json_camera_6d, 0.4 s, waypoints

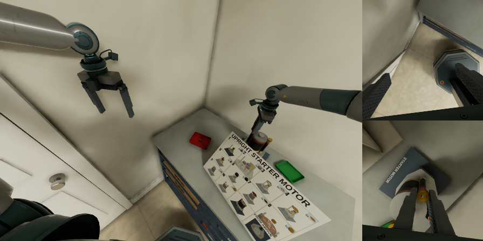R 448 60 738, 0 74 68, 32 -64 70, 22. L -274 -37 510, 0 74 68, 98 14 -16, 128. Base. Camera 1608, 0 -73 -68
{"right": {"position": [0.448, 0.060, 0.738], "rotation": [-0.949, -0.214, 0.233, 0.316, -0.643, 0.698], "gripper": 0.022}, "left": {"position": [-0.274, -0.037, 0.510], "rotation": [0.213, -0.662, 0.719, 0.977, 0.143, -0.158], "gripper": 0.128}, "base": [0.000, 0.000, 0.000]}

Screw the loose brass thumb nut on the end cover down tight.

{"right": {"position": [0.448, 0.060, 0.739], "rotation": [-0.946, -0.220, 0.239, 0.324, -0.641, 0.695], "gripper": 0.034}, "left": {"position": [-0.274, -0.037, 0.510], "rotation": [0.213, -0.662, 0.718, 0.977, 0.143, -0.158], "gripper": 0.128}, "base": [0.000, 0.000, 0.000]}
